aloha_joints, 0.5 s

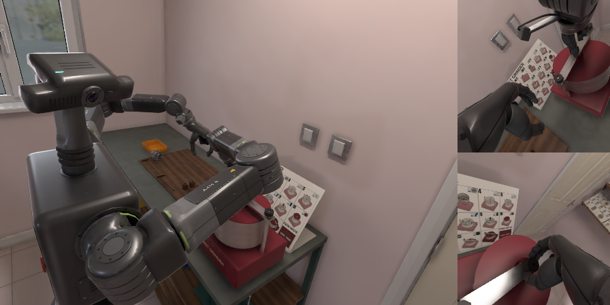R joints 107 -1 -105 79 81 -103 130, 493 12 288, 1 1 -100, 57 -82 0, 31, tips 16 24 125, 24 70 126, 6 70 126, -10 40 66, -21 39 60. L joints 122 65 -111 111 95 -58 18, 461 259 347, 0 0 -100, -88 48 0, 41, tips 15 -19 124, 24 -75 126, 7 -75 125, -10 -40 66, -22 -39 60. Torso joints 383. Base. Camera -61 -550 812, 58 70 -43, 79 -60 8
[2.136, 1.142, -1.938, 1.937, 1.650, -1.012, 0.307, 0.43, 0.015, -0.019, 0.124, 0.024, -0.075, 0.126, 0.007, -0.075, 0.125, -0.010, -0.040, 0.066, -0.022, -0.039, 0.060, 1.865, -0.012, -1.829, 1.378, 1.421, -1.800, 2.275, 0.33, 0.016, 0.024, 0.125, 0.024, 0.070, 0.126, 0.006, 0.070, 0.126, -0.010, 0.040, 0.066, -0.021, 0.039, 0.060, 0.383, 0.000, 0.000, 0.000]

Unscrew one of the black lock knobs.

[2.139, 1.143, -1.937, 1.942, 1.649, -1.014, 0.311, 0.43, 0.015, -0.019, 0.124, 0.024, -0.074, 0.126, 0.007, -0.075, 0.125, -0.010, -0.040, 0.067, -0.021, -0.040, 0.060, 1.811, -0.174, -1.847, 0.983, 1.649, -2.020, 2.636, 0.11, 0.017, 0.041, 0.120, 0.022, 0.060, 0.124, 0.006, 0.060, 0.123, -0.010, 0.040, 0.064, -0.021, 0.039, 0.057, 0.382, 0.000, 0.000, 0.000]
